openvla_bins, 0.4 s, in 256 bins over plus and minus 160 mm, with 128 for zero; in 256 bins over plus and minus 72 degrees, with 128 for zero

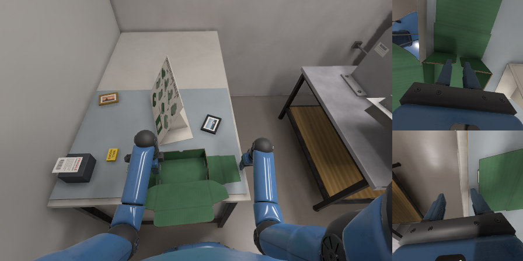R 258 177 923, -1 51 86, -99 8 -6, 60. L -181 171 847, 0 61 79, -9 -79 61, 28. Base. Camera 870, 0 -60 -80

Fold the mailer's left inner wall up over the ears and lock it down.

119 129 128 128 128 128 163 128 128 128 128 128 128 88 128 128 128
